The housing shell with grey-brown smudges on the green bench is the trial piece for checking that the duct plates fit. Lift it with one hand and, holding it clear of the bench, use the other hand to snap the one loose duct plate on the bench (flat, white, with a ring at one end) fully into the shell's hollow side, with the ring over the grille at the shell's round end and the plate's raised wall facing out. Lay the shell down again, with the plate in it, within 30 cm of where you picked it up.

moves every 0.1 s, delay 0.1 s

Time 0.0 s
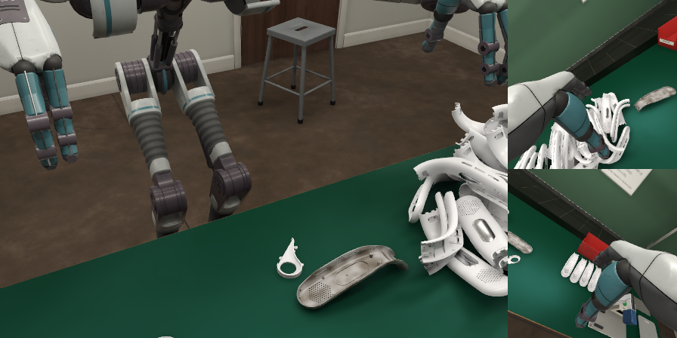C536 R435581385500600500545500411119t521486652i530630654m506630655e324523469 L583581438500600500455500589119t522514652i530370654m506370654e616582552

hold
Le501494503
Le502485507
Le503480511
Le503478513
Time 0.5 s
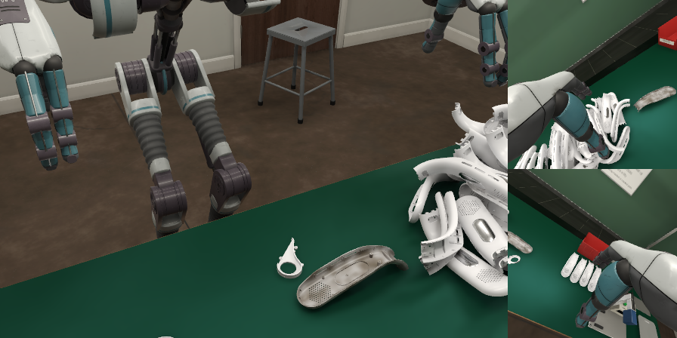C536 R435581385500600500545500411119t521486652i530630654m506630655e324523469 L583581438500600501455499589119t522514652i530370654m506370654e616579554

Le502477512
Le501477511
Le501478512
Le501479510
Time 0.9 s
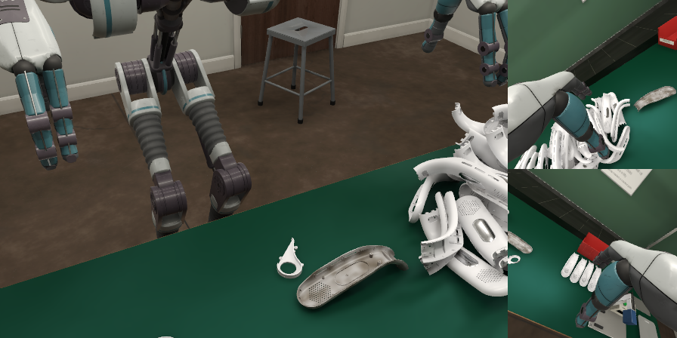C536 R435581385500600500545500411119t521486652i530630654m506630655e324523469 L583581438500600501455499589119t522514652i530370654m506370654e617570559

Le499480509
Le499479510
Le498479508
Le498480509
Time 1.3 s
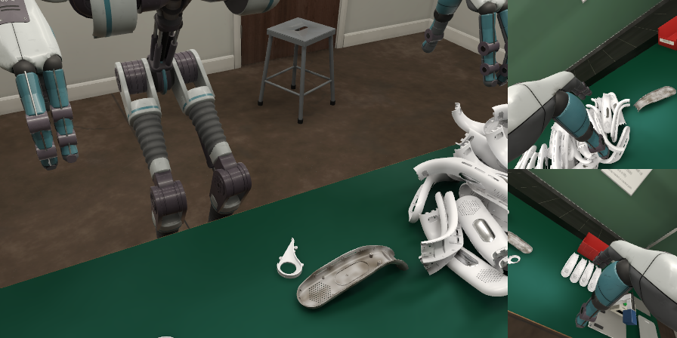C536 R435581385500600500545500411119t521486652i530630654m506630655e324523469 L583581438500600501455500589119t522514652i530370654m506370654e617561563

Le497478508
Le498483508
hold
hold
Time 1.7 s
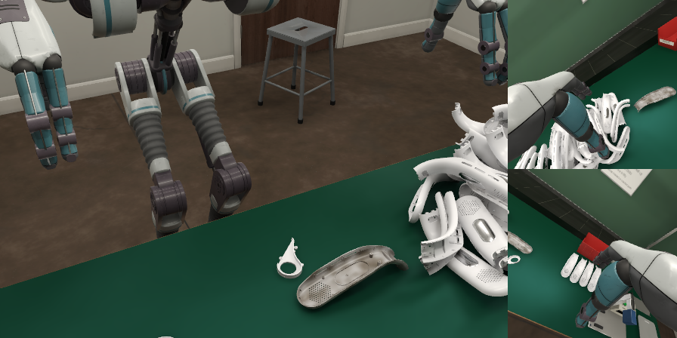C536 R435581385500600499545499411119t521486652i530630654m506630655e324523469 L583581438500600500455500589119t522514652i530370654m506370654e616552566

hold
hold
Ri498500500m500490500
Ri496500500m500463493
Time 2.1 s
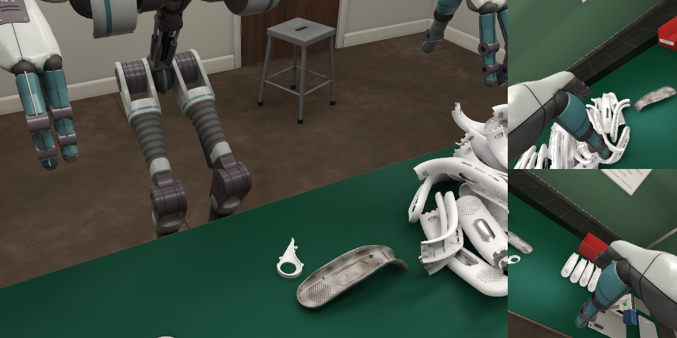C536 R435581385500600500545500411119t521486652i530630654m506630655e324523469 L584581438500600500455500589119t522514652i530370654m506370654e616552566

Ri493500499m501436468
Ri494500499m502441450
Rm503466450
hold
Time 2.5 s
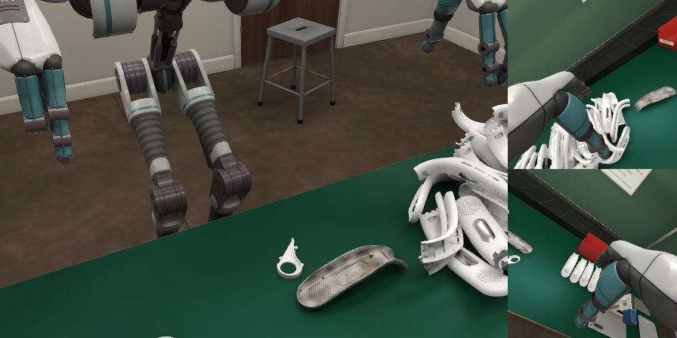C536 R435581385500600500545500411091t521486652i523629653m507565623e324523469 L583581438500600500455500589119t522514652i530370654m506370654e616552566

hold
Rm500499496
hold
hold
hold
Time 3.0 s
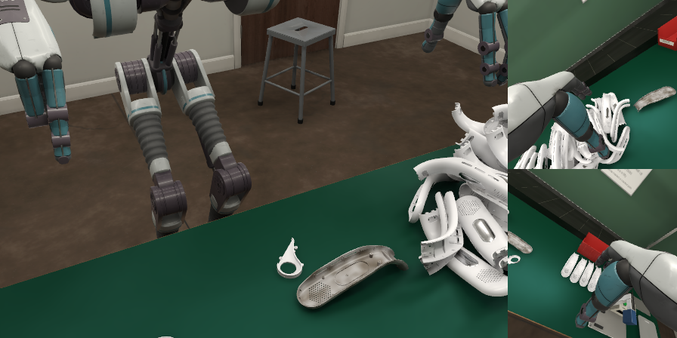C536 R435581385500600500545500411085t521486652i522629653m508554593e324523469 L583581438500600500455500589119t522514652i530370654m506370654e616552566

hold
R505505501500498500500t500503501i499489502 L496504496t500497501i500503501m500503500
R512511502501495500500t500507501i499486502 L491509491t500494501i500507501m500507500
R521520503501491499500t500509501i500485501 L485517483499500501500t500491501i500510501m500510500
R528527503502488498500t500510500i500489500 L480522476t500490500i500510500m500511500e496503478
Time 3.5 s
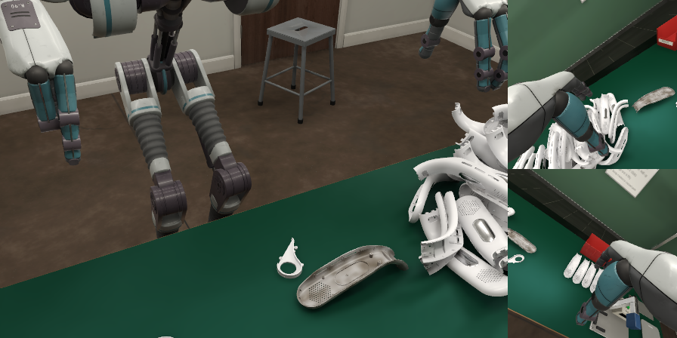C536 R438584386500600500550500413074t522491653i521617654m508554593e326523468 L581583436500600500455500589113t522509653i530377655m506375654e616552564

R534532505503486498500t500510500i500490500 L475527472499501502500t500490500i500509500m500511500e495503475
R537534505502484498500t500511500i500490495 L472528471498501502500t500489500i500509500m500511500
R538535506502484498500t500511500i501489490 L472530470t500489500i500510500m500510500
R538536506502484498500t500510499i502490485 L472530470498500502500t500498500i500499500m500501500
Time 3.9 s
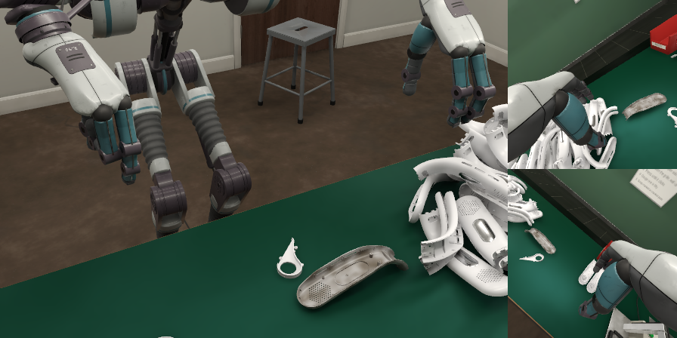C536 R451596388501600503565502424056t522503653i521604653m508554593e333524460 L572593425498600499456500590090t522497653i530387655m506387654e613554553

R539536506503484497500t500510494i501496492 L471530470498500502500t500488500i500506500m500504500e490508468
R539536506503483497500t501511486i501497493 L472530470498500502500t499499500i500501500m500502500e489509468
R538535506502483497500t502510487i500501500 L472530470498500501500t500497500i500503500m500505500e488511467
R538535506502484497500t501511499i502491495m501500498 L472530470497500501500i500503500
